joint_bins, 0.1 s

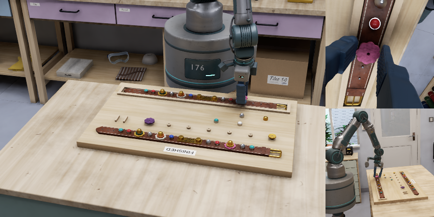R joints -19 37 122 11 31 -72, 404 154 60, -20 4 -98, -97 15 21, 33. Torso joints 264. Camera 1890 63 888, -85 -11 -51, -11 99 -3

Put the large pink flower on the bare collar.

128 130 128 128 127 127 85 128
